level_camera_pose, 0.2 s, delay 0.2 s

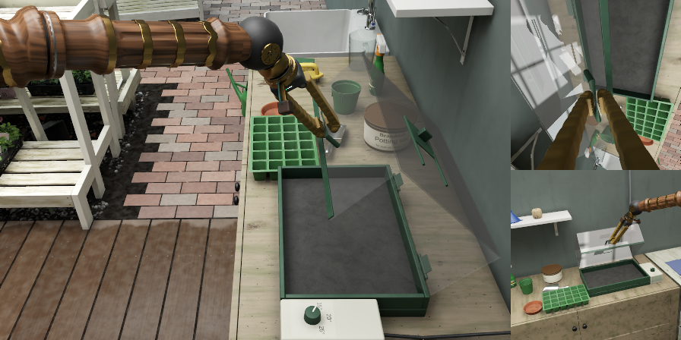R 138 635 982, 47 80 37, -87 49 2, 7. Camera 983, -2 61 79, 100 4 0
R534659496547580537413549502007

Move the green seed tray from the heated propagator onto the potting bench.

R517675496544582537411546503000
